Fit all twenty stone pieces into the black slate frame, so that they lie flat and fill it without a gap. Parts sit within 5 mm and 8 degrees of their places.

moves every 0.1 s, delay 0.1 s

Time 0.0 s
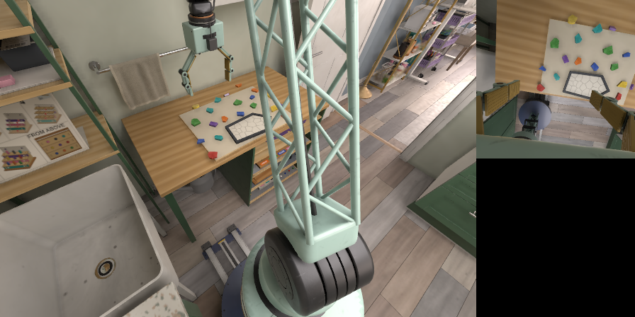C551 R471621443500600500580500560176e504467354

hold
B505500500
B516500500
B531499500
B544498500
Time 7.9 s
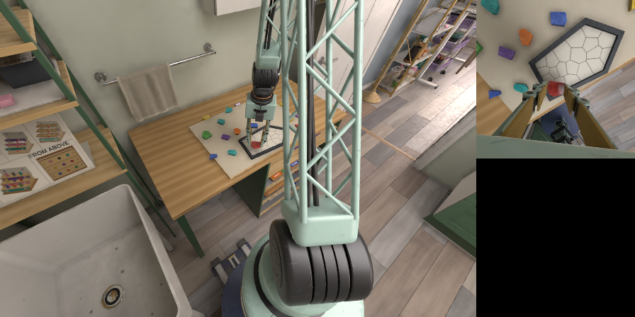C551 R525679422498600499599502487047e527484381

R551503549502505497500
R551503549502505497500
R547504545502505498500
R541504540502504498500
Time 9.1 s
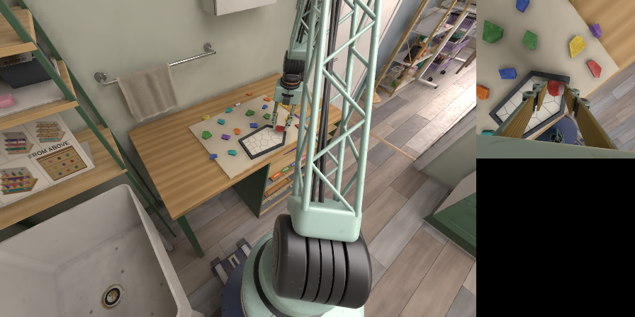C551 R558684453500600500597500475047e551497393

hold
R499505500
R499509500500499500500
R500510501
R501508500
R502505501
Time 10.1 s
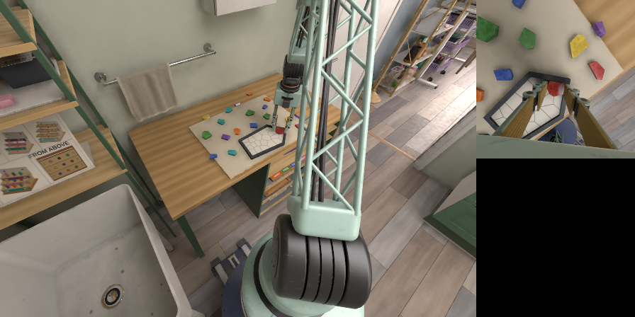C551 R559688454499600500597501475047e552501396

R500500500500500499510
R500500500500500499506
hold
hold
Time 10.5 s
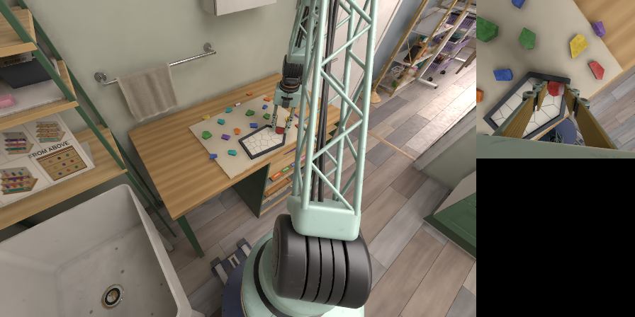C551 R559688454500600500597500475047e551501396

hold
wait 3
R500492500
R503485501500498500487
R515482504500490500500
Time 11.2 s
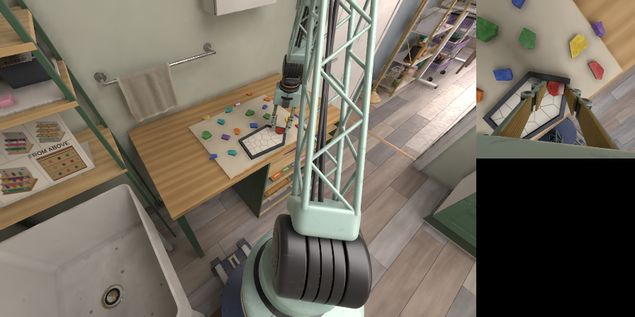C551 R559687454500600500597500475053e551500395

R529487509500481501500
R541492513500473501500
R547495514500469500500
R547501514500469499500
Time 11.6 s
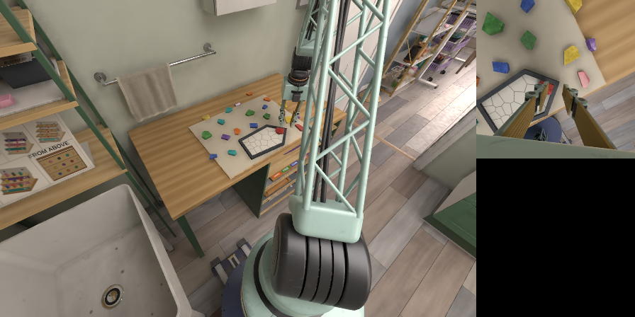C551 R567681456500600500600500494040e558498393

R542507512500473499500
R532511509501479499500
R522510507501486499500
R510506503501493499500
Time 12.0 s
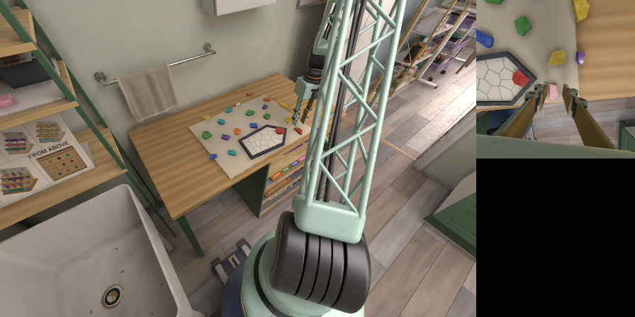C551 R585682462499600499593501536040e569503395

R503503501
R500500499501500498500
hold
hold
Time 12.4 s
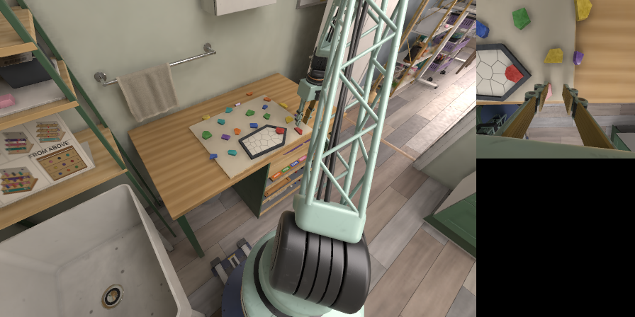C551 R589685463499600500590501544040e570505396

R497493491500500500500
R494489482
R494496481500499500500
R496509487
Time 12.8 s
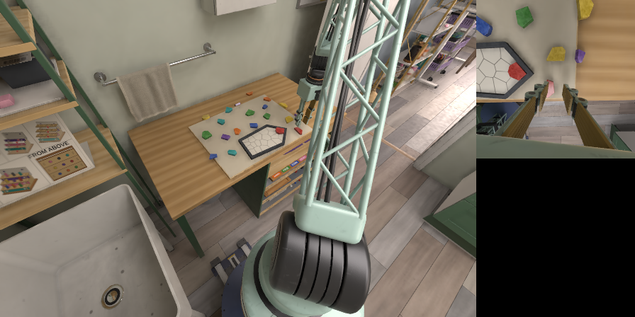C551 R588682459500600500590500544040e570501393

R498511494
R499503497
hold
hold
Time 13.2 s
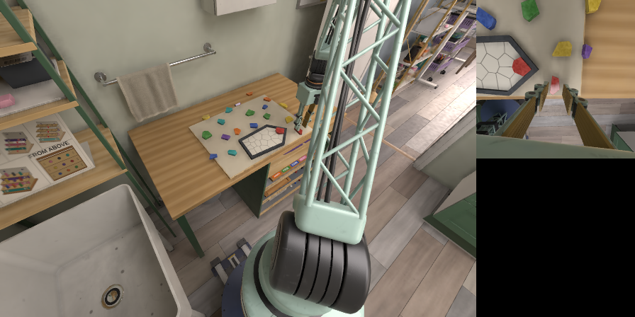C551 R587685456500600500589500545040e569501393

hold
R500508500
R500514500500501500500
R500515500
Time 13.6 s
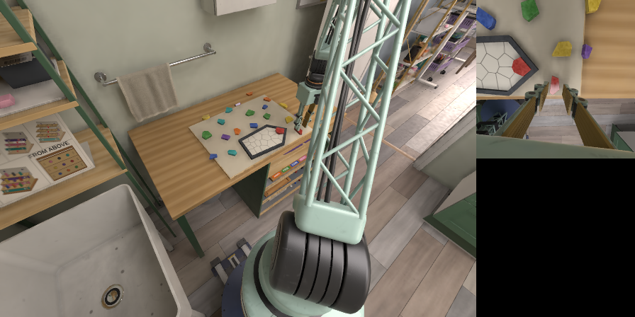C551 R587685456500600500589500545040e570502394

R500510499
hold
hold
hold
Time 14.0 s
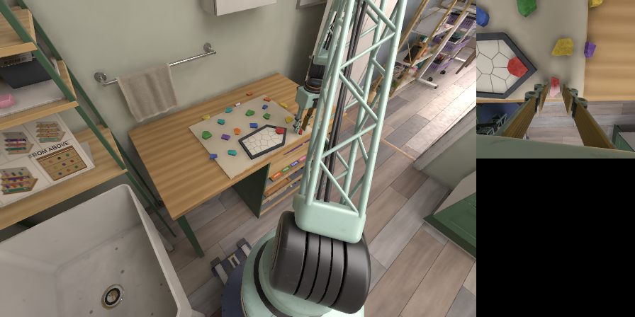C551 R587690455500600500590500544040e570505396

R500500501500500500473
hold
hold
hold
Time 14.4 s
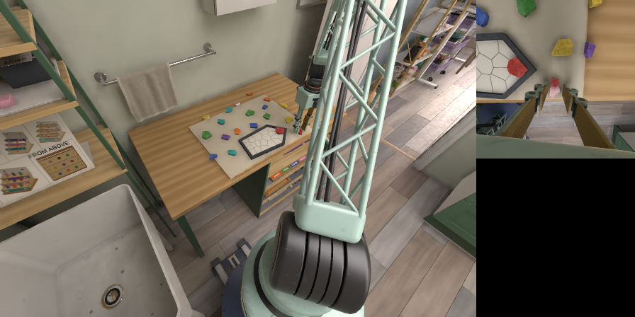C551 R587690456500600500590500544040e570505396

hold
hold
hold
hold
R500490500
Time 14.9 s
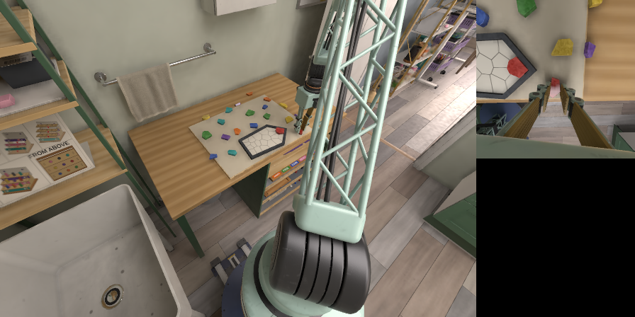C551 R587690456500600500590500544027e570505396

R498481500500502500500
R492478500500513500500
R484484500500525500500
R478489501499534500500
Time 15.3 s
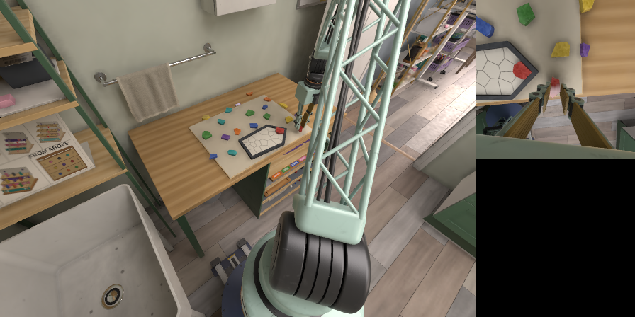C551 R585683456500600501595500533027e568501393

R476491501499537500500
R477496502500538501500
R476497501500538501500
R476498501500538501500
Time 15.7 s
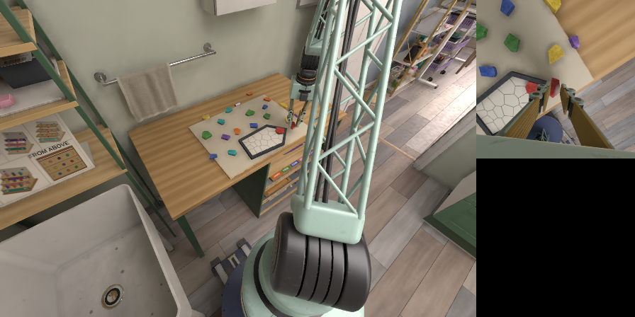C551 R575680456501600500598499480027e562498392

R476499501500539501500
R477499501500539501500
R477500501500538501500
R476500501500538500500
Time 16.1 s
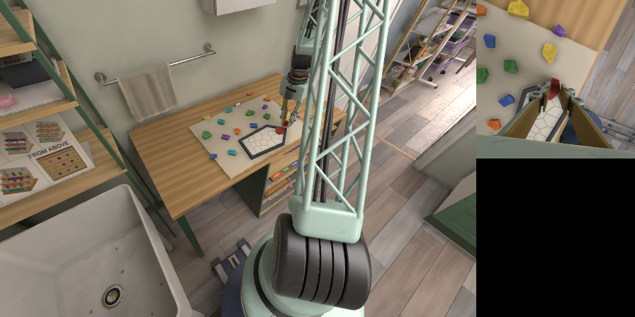C551 R567680457500600500576500435027e555497392

R476501501500538500500
R476501502500538501500
R476502502500538501500
R476503501500538501500
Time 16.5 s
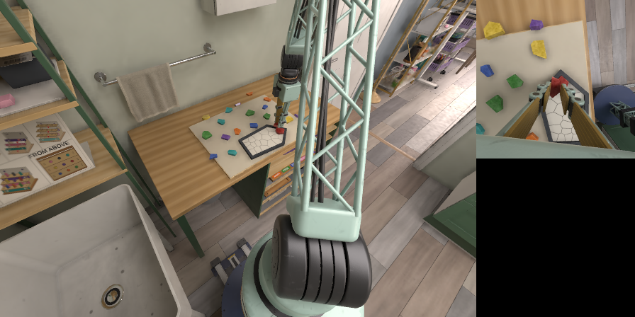C551 R557680457501600500530500405027e549497393

R478504501500536501500
R483505501501528501500
R488505501500519501500
R494505500500510500500
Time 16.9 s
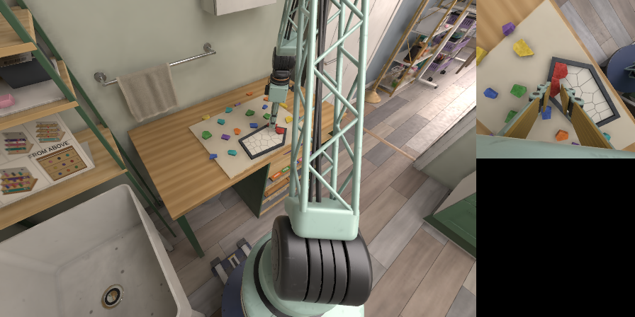C551 R547682458500600500478500403027e543498394

R498506500
hold
hold
hold
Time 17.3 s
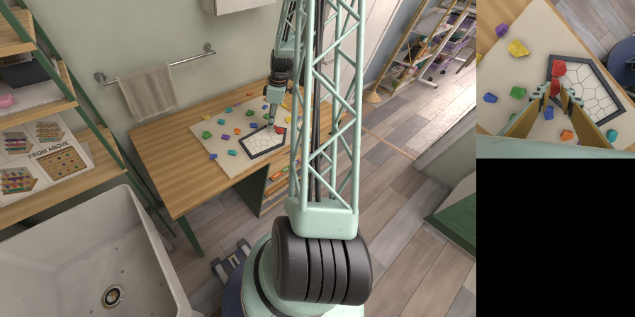C551 R546684458500600500472500404027e542499396

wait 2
R501501499500501500500
R501502499
R501504500
R501506500
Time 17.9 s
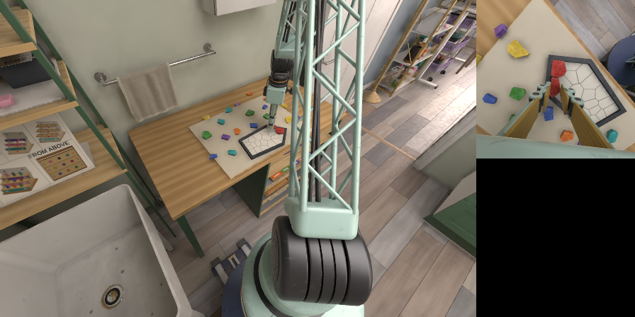C551 R546684457500600500471500404027e542499396

R501508500
R501507501
R501505503
R501503503
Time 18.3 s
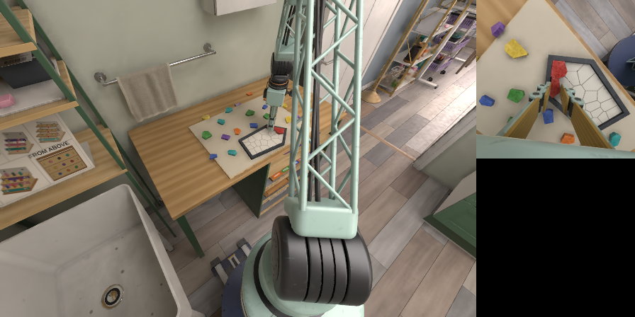C551 R547687458500600500471500404027e543501397

R501501502
hold
hold
R500500500501500500500
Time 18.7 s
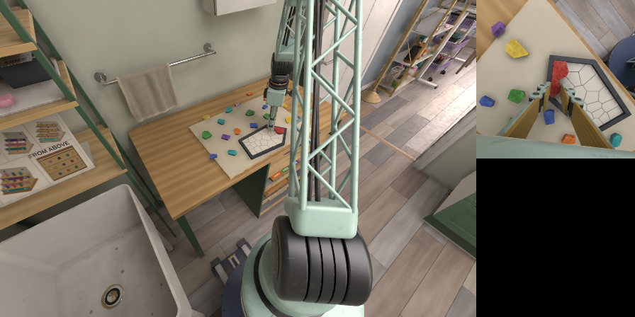C551 R547688458500600499472499404027e543502398

hold
hold
R500500501499500500510
R500500501500500500506
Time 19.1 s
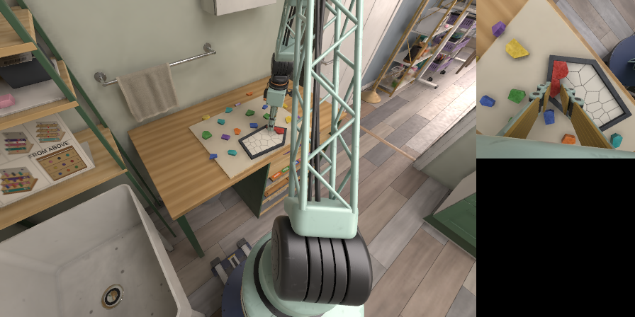C551 R547688458500600500472500404027e543502398

hold
hold
hold
hold
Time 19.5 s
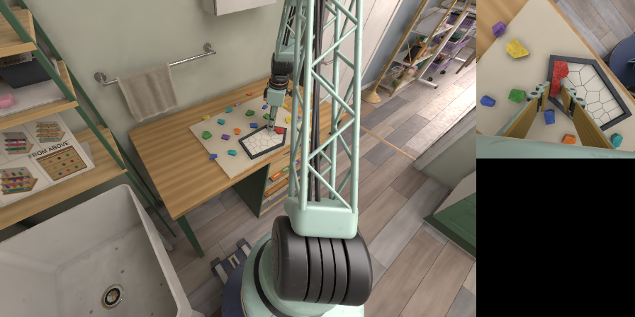C551 R547688459500600500472500404034e543502398

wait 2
R500492499
R499485502500498500527
R496484516500487501500
R492490532501474501500
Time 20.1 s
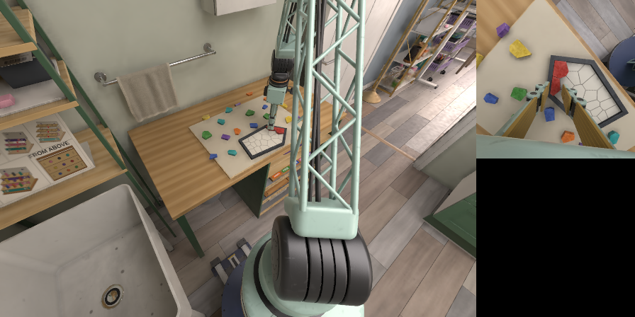C551 R547684460500600501475501403041e543500397

R490495544501464501500
R488495548502459501500
R488497550502458501500
R487499550503459501500
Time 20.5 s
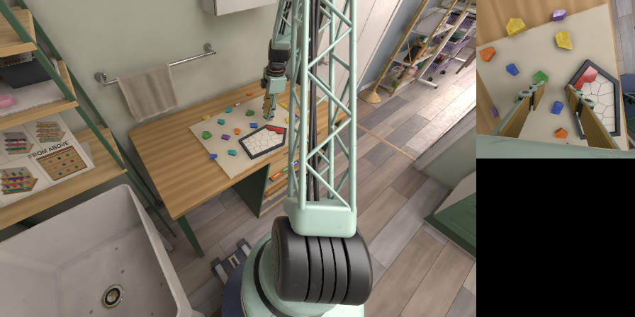C551 R542681477498600501527501404060e541504400

R487499550504459501500
R488500550505458501500
R488500550506458501500
R488501550506459501500
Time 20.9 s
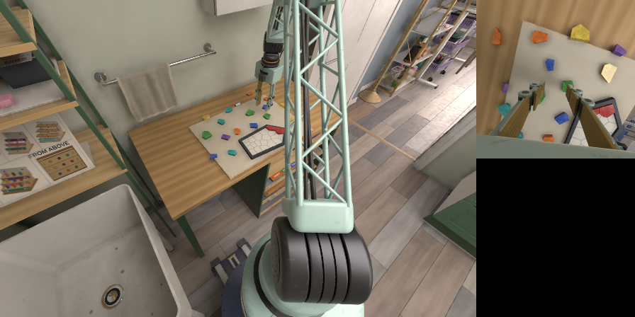C551 R537680498496600502577504436060e539515408

R487501550506459501500
R487502551506458500500
R487502552507458500500
R487503553507457500500
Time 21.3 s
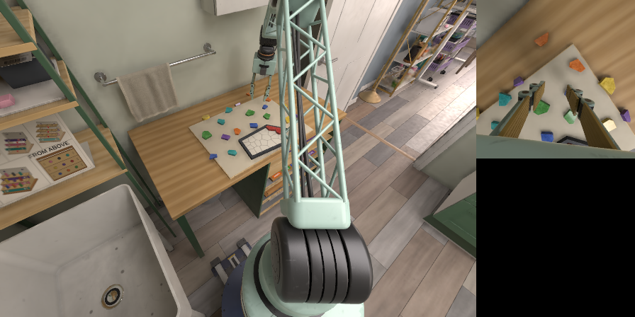C551 R532680519494600503600507493060e537529416

R487504553507457500500
R487506552507458500500
R488509548508461500500
R490513542508467500500
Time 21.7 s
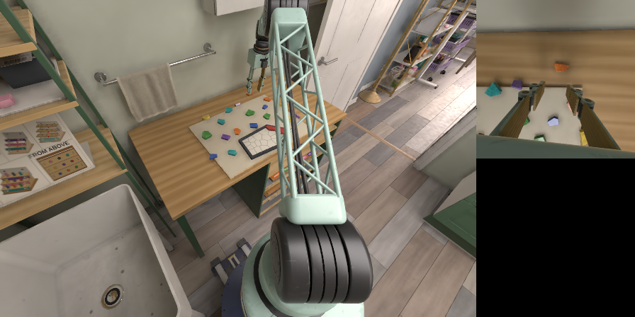C551 R527681538491600504589506546060e535551425

R493517533507475500500
R495517523505483500500
R498511511
R499504504
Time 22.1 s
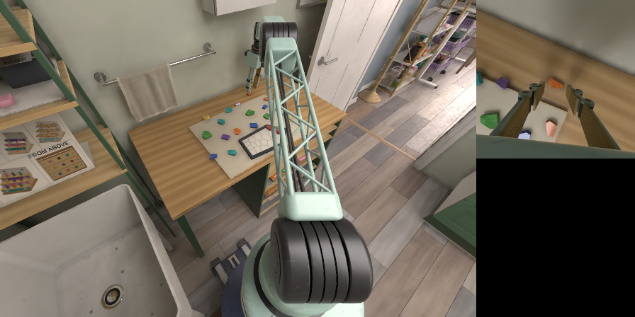C551 R524687552489599507563501578060e534573431

hold
hold
R500500500501500500500
hold
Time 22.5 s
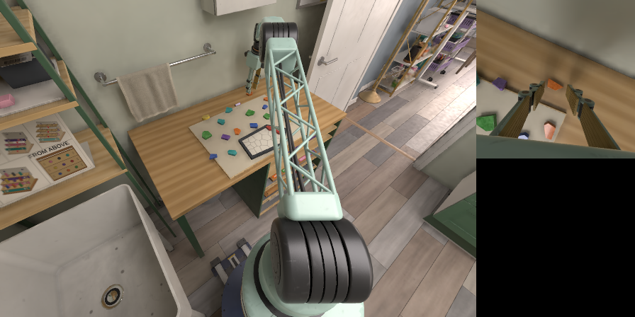C551 R524688552489599508563501577060e534573431

hold
R499509501
R498515501
R498516501
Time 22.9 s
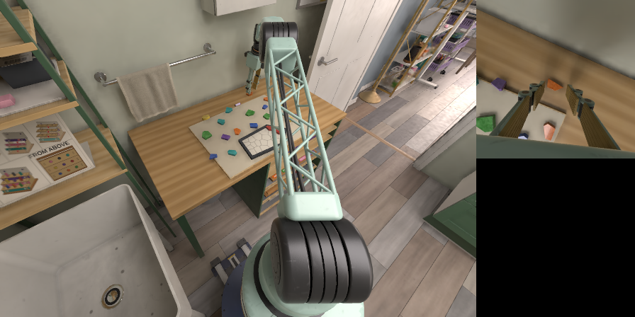C551 R524689553489599509563500578060e534573432

R498509501
hold
hold
hold
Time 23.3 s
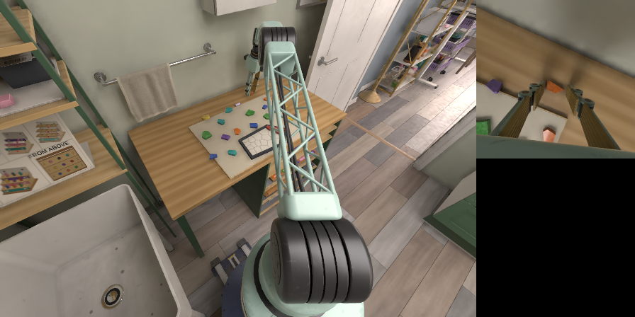C551 R523693553489599509563500578060e533577432

R500500500500500500474
hold
hold
hold
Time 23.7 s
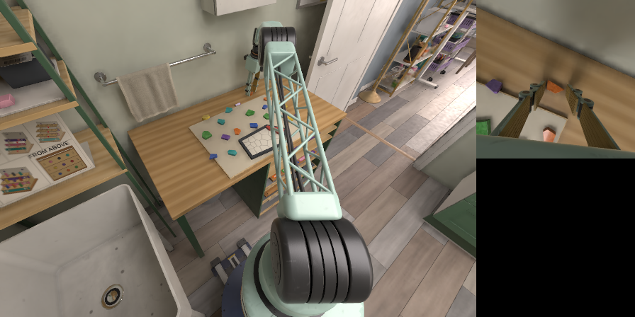C551 R523693553489599509563500578053e533577432

hold
hold
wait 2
R500485500
R501471498500501500500
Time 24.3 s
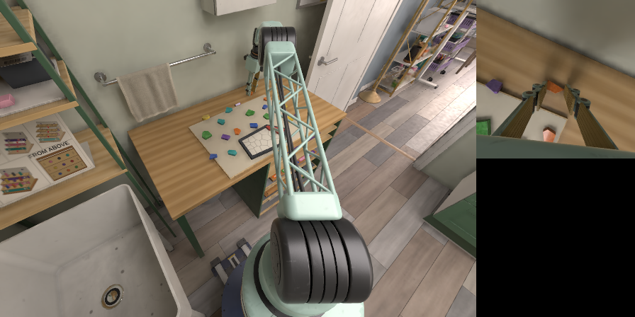C551 R523693553489599509563500578048e533577432

R505468487499508500500
R508481474497516500500
R511490463496521500500
R514490456496524499500
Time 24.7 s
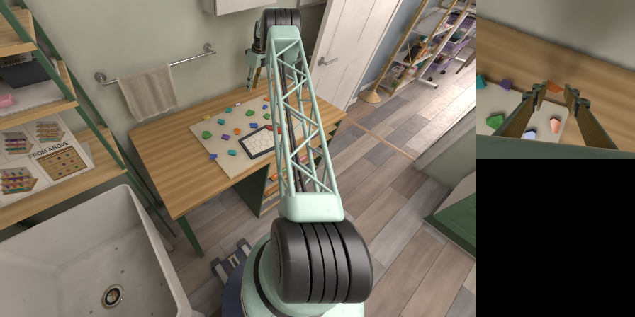C551 R524684550490599509569500572048e534561428

R515492451496527498500
R517495446495531498500
R518497442494534499500
R519498440494535499500
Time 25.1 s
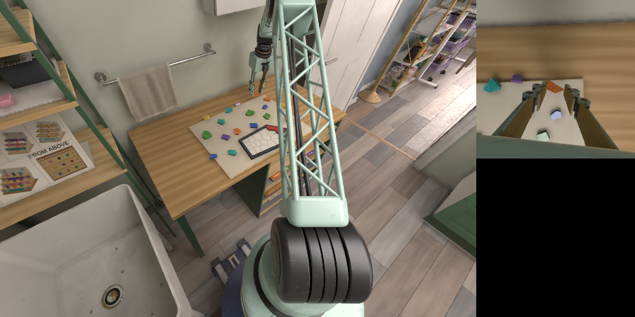C551 R531680528494599510593501536048e535534419

R519499440494535499500
R518499440495536498500
R518500440496536498500
R518500440496535497500
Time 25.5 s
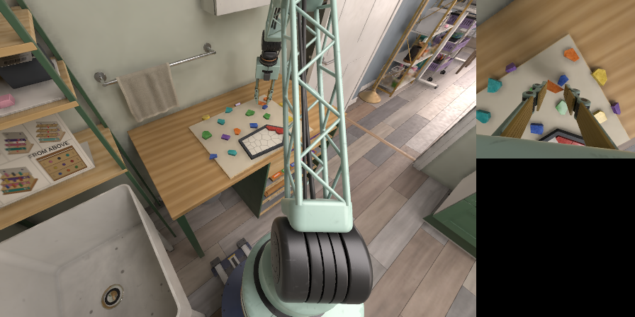C551 R539680503499600509599502485048e537516408

R519500440496535498500
R519501441497535498500
R518502442498534498500
R517502445498533497500
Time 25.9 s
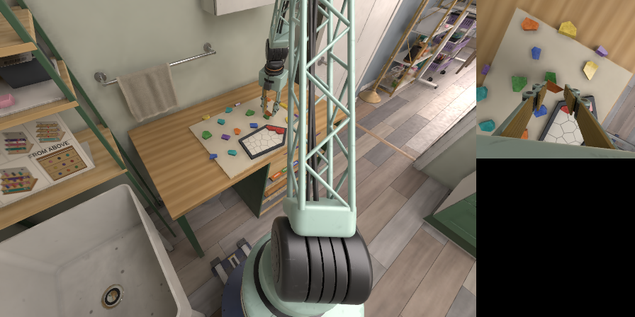C551 R546680478505600507579500438048e539503399

R517502447499532497500
R517503450499531497500
R516504452500529497500
R513505460499524498500
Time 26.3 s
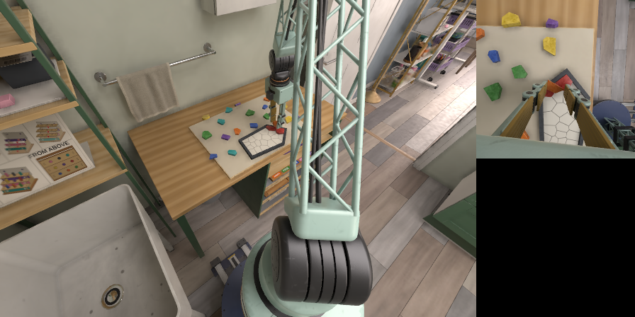C551 R552680457509599506547501412048e541494391

R510504470499518498500
R507506483499511498500
R503507494
R501506500
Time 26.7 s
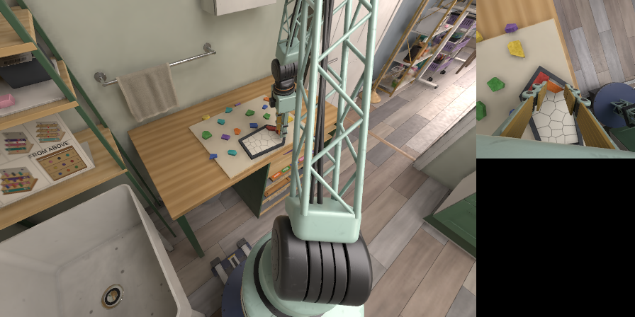C551 R557682441513599503516501401048e543491389

R501503501499500500500
hold
hold
hold
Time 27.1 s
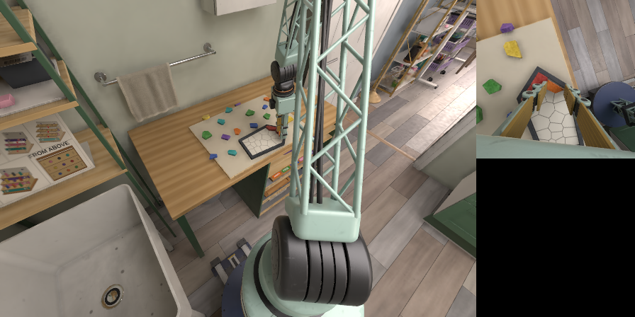C551 R558684441514599502516500401048e543493390

R501501501
R502502502
R502504502
R501505500
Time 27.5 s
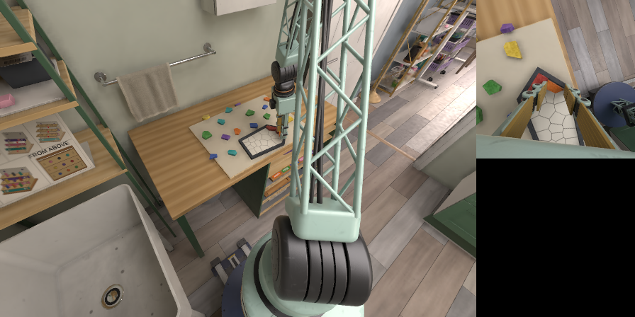C551 R558684442514599502516500401048e543493390

R500504500
R500503500500500499500
R501502501
R502502501
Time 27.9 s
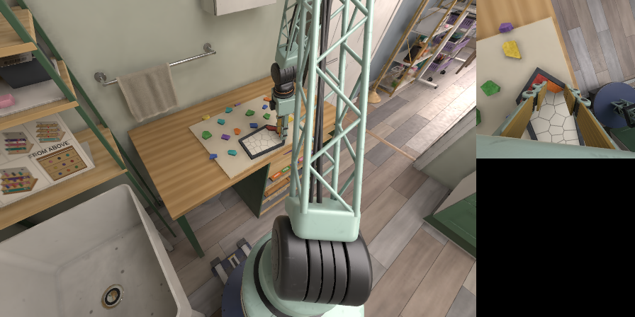C551 R558686442514599502516500401048e543494392

R502501501
hold
hold
R500500500500500500510
R500500500500500500506
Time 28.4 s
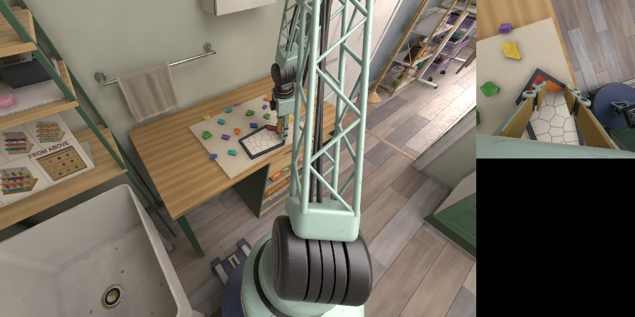C551 R559686442514599502516500401048e543495392

hold
hold
hold
hold
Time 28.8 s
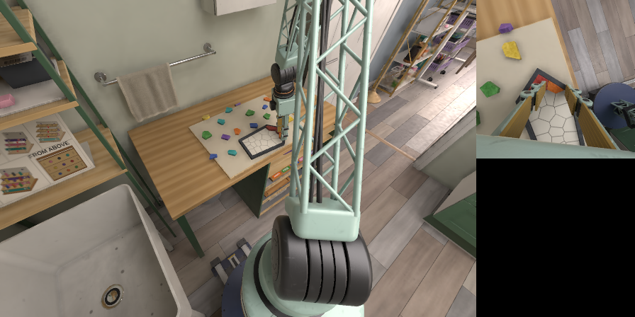C551 R559686442514599502516500401054e543495392

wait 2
R500492500
R501486502500498501505
R505486509498489501500
R509492518497479502500
